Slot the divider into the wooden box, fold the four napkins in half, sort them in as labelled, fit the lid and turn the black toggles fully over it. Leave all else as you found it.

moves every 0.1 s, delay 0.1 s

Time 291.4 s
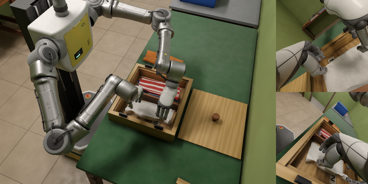C551 R498745429498600495537505593032t515527634i525575635m507575635r489575631e424717358 L534746415498600495537506593032t515473634i525425636m506426636r489425631e535686526

R501487508 L501486508502500500500
R501491506501500500500 L500490506
R500494504 L500494504
hold
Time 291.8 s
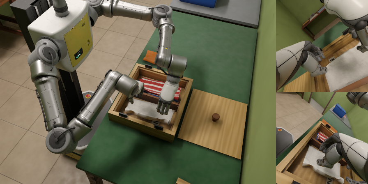C551 R499740432499600497537503593032t515527634i525575635m507575635r489575631e427715359 L535740417498600497537503593032t515473634i525425636m506426636r489425631e536682528

R500498502 L500498502
hold
hold
R500498504t500498500i500502500m500502500r500502500 L500498505500500499500t500501501i500499500m500498500r500499500
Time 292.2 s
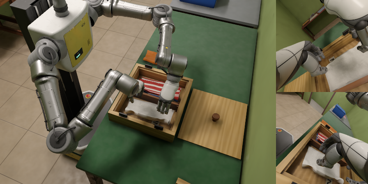C551 R499739432499600497537503593032t515527634i525575635m507575635r489575631e428715359 L535739418498600497537503593032t515473634i525425636m506426636r489425631e536682528

R501496508t499495500i500505500m500505500r500505500 L501496509t499505500i500495500m500495500r500495500
R503493516501500499500t499492500i500508500m500508500r500508500 L503493516501500499500t499508500i500492500m500492500r500492500
R505491523502500499500t499493500i500507500r500507500 L505491522i500493500m500493500r500493500
R507490530m500504500 L507490530501501499500t499504500
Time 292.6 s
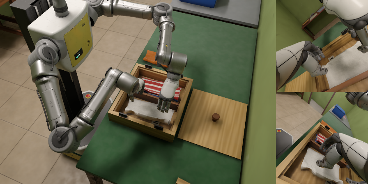C551 R500738436499600498537502593042t514522634i525580635m507580635r489580631e430715360 L536738421499600498537502593041t514478634i525420636m506421636r489420631e537681532

R508490536501500499500 L508490536502501499500e504492528
R509493540 L509492540e503492534
R510496540 L510496541e502498536
R511498541 L511498542e501499535
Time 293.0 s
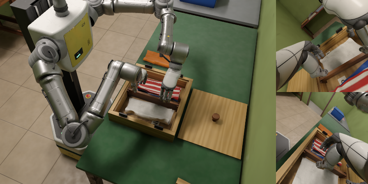C551 R504734450500600500537500593050t513518634i525584635m507584636r489584631e442716366 L539734436501600500537500593049t513482634i525416636m506417636r488416631e538677545

R511498541 L511498541
R511498541 L511498541
R511499541 L511499541
R511499542 L511499541
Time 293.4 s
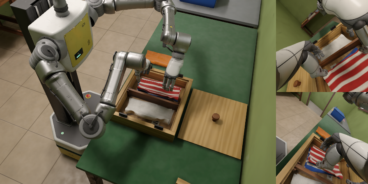C551 R509734468500600500537500593050t513518634i525584635m507584636r489584631e457718377 L545734453501600500537500593049t513482634i525416636m506417636r488416631e538677561

R511499541e526504533 L511499541e494498532
R510499541 L511499542
R510499541 L510499541
R509499541 L509498540
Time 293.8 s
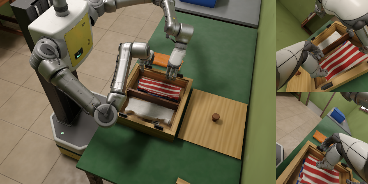C551 R514734486500600499537501593050t513518634i525584635m507584636r489584631e469718391 L550734472501600500537500593049t513482634i525416636m506417636r488416631e535676577

R509499540 L509499540
R509500541 L509501541e489497527
R508502541 L508503542
R507506541 L507506542
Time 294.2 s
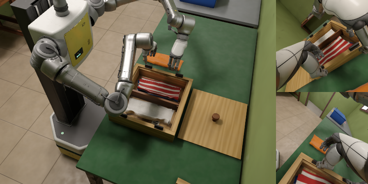C551 R519734504500600499537501593050t513518634i525584635m507584636r489584631e478717406 L554734489501600500537500593049t513482634i525416636m506417636r488416631e530676591

R507510540 L507510540
R507513536 L507513536
R505516530 L506515530
R504519522 L505518522
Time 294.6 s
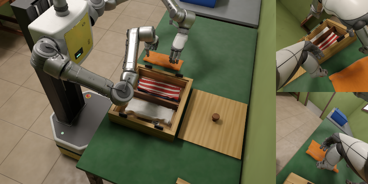C551 R522738521500600499537501593050t513518634i525584635m507584636r489584631e484717421 L558738507501600500537500593049t513482634i525416636m506417636r488416631e524676602

R503520514 L503520515e498507504
R502516507 L501516509e500506501
R501510504 L500509504e500505500
L499504501e500502499
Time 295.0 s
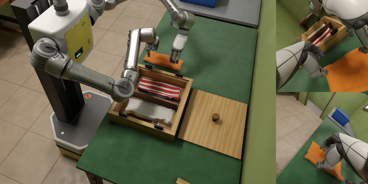C551 R524746529500600500537500593050t513518634i525584635m507584636r489584631e483721428 L560746515500600500538500593049t513482634i525416636m506417636r488416631e522679606

hold
R498499499
hold
hold
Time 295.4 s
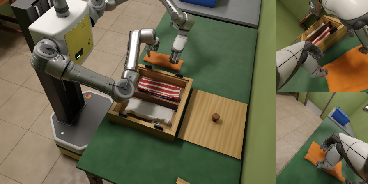C551 R524747529500600500537500593050t513518634i525584635m507584636r489584631e484722428 L560747515501600500537500593049t513482634i525416636m506417636r488416631e522679606

hold
R499499499 L499499499
R499499498 L498499498
L498499498
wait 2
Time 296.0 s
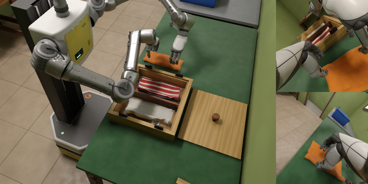C551 R524748529500600500537500593050t513518634i525584635m507584636r489584631e484722428 L560748515501600500538500593049t513482634i525416636m506417636r488416631e522679606

R498501499 L499500499
R498502499 L498502499
R498505498501501500500 L497505498
R497508498 L497508497
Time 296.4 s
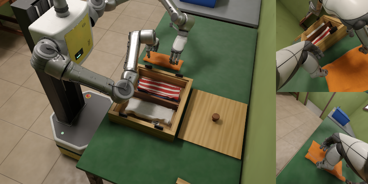C551 R524748529500600500537500593050t513518634i525584635m507584636r489584631e483723428 L560749514501600500538500593049t513482634i525416636m506417636r488416631e522679605

R497512498501500500500 L497511497501499500500
R497514499 L497513497
R498515499501500500500 L497515498
R498516499 L497516499
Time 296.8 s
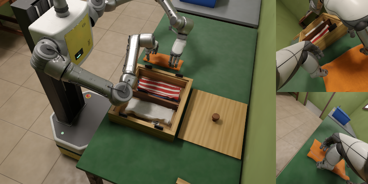C551 R523754528500600501538499593050t513518634i525584635m507584636r489584631e481727426 L559754513500600501537499593049t513482634i525416636m506417636r488416631e523682605

R499516499 L498516499
R499515499 L499514500
R499512499 L498512500
R498509500 L498510499
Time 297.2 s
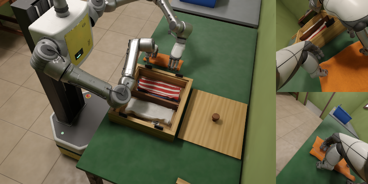C551 R524761528500600502538498593050t513518634i525584635m507584636r489584631e479731426 L559761513500600501537499593049t513482634i525416636m506417636r488416631e524685604

R498506500 L499506499
R499503499 L499503499
R499501499
hold
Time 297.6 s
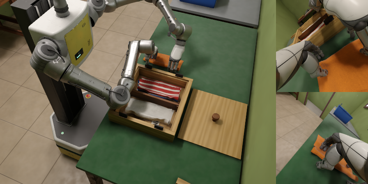C551 R523764528500600502538498593050t513518634i525584635m507584636r489584631e478732426 L559764513500600501537499593049t513482634i525416636m506417636r488416631e524687604

hold
hold
R499499500t501505500i500497500m500496500r500496500 L499499501t501495500i500504500m500504500r500503500
R499499501t501506500i500495500m500495500r500495500 Lt501494500i500506500m500506500r500505500
R500499501t501506500i500495500m500495500r500495500 L499499501t501494500i500506500m500506500r500505500
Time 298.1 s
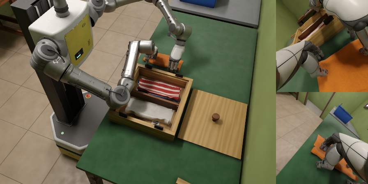C551 R523764528500600502538498593045t514520634i525582635m507582636r489582631e478732426 L559764513500600501537499593044t514479634i525419636m506419636r489418631e524687604

R500499501t501504500i500495500m500495500r500495500 L500499501t501496500i500506500m500506500r500505500
R499499501t501504500i500495500m500495500r500495500 L500499501t501496500i500506500m500506500r500505500
R499499501t501504500i500495500m500495500r500495500 L499499501501500500500t501496500i500506500m500506500r500505500
R499499501t501504500i500495500m500494500r500495500 L499499501t501496500i500506500m500506500r500505500
